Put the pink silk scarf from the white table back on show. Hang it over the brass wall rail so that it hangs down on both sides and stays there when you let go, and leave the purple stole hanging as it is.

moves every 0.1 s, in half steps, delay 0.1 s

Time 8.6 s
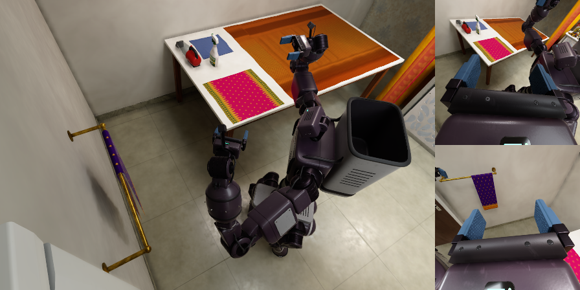C555 R592668513402508480479485597094e645733574 L527682396529514595596492472094e533750312

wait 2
R496502497500498500500
R494502494500496500500
R490504490499492498500
R486506487499488498500e499502498
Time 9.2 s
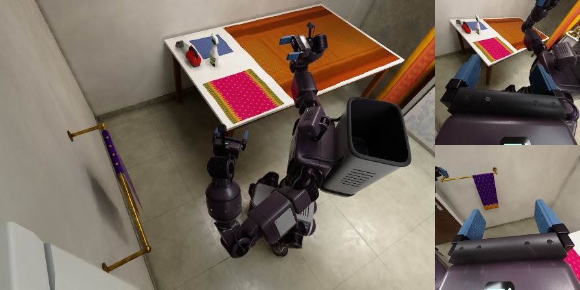C555 R591669512403508478477485596094e644734574 L527682396529514595596492472094e533750312

R482510484499484498500e503510501
R480512479499482498500e500508500
R478512476498480496500e496506500
R476512472496476497500e496510500
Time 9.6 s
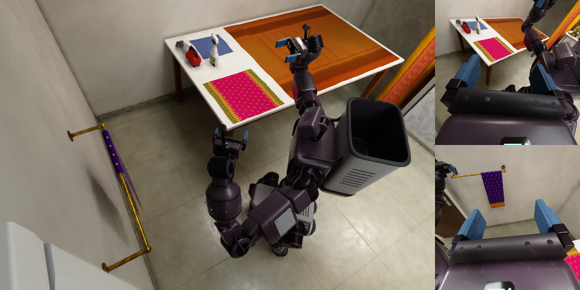C555 R587671509406509467466486593094e644735575 L527682396529514595596492472094e533750312

R475514470493474499500e498516501
R473516471490472499500e497514499
R470516471488472500500e496516500
R469512472484470500500e496520502
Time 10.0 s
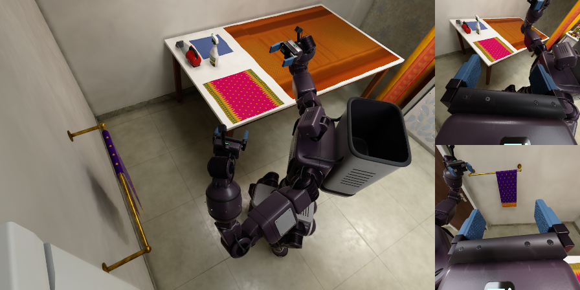C555 R582674503414508449449492585094e644737575 L527682396529514595596492472094e533750311

R471512472480470502500e495518498
R470512478478470501500e496522500
R467512481473472501500e497520499
R464510488467476502500e497524499
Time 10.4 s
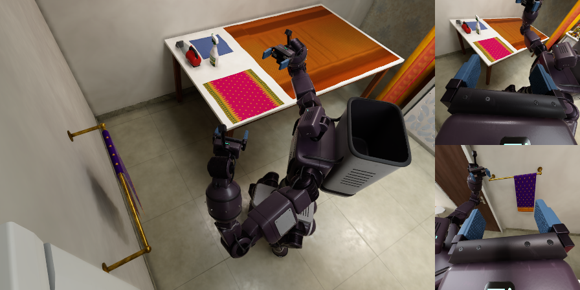C555 R575676497427499431431503573094e643741575 L527682396529514595596492472094e533750311

R463508495462480502500e497528499
R459510504460482501500e499528498
R453512514457488501500e501524497
R447516524453494501500e501528497
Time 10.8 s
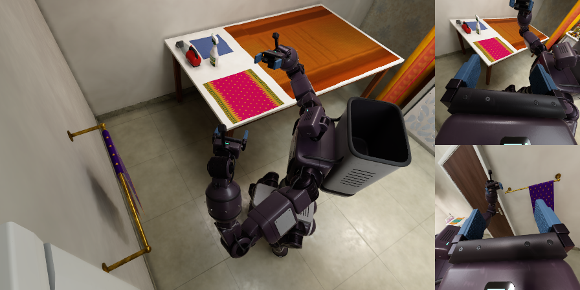C555 R567678496438478425422520559094e643746574 L527682396529514595596492472094e533750311

R440522537452500499500e504530498
R434530547450506495500e503526496
R431540558448514492500
R426554565448520487500
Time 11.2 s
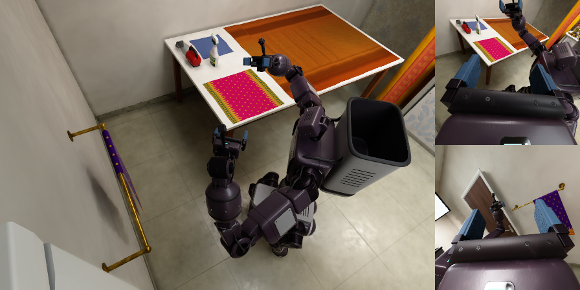C555 R553684506435452441424543548094e643753574 L527682396529514595596492472094e533750312

R424572573448526485500e507532496
R427588579451532481500e506536494
R429608584454536475500e508534493
R437624584460540472500e511526494
